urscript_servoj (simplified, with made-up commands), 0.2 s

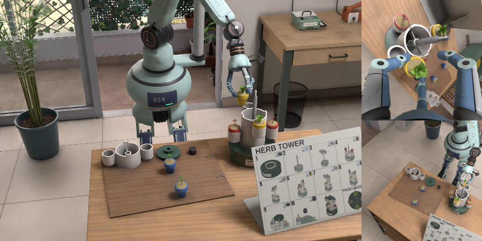R joints -41 15 115 -62 28 147, 459 289 280, 58 5 -82, 48 -83 29, 60, tips 0 -35 146, 39 22 147, -28 18 148. Torso joints 284. Base. Camera 2030 -200 1142, -85 12 -52, 16 99 -2
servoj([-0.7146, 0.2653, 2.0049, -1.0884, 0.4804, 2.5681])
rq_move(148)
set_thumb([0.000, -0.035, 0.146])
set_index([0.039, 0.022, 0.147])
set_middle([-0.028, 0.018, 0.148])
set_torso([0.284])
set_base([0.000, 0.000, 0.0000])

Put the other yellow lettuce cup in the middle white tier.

servoj([-0.7544, 0.2882, 1.9827, -1.0761, 0.4704, 2.5445])
rq_move(175)
set_thumb([0.000, -0.032, 0.145])
set_index([0.039, 0.023, 0.147])
set_middle([-0.027, 0.015, 0.148])
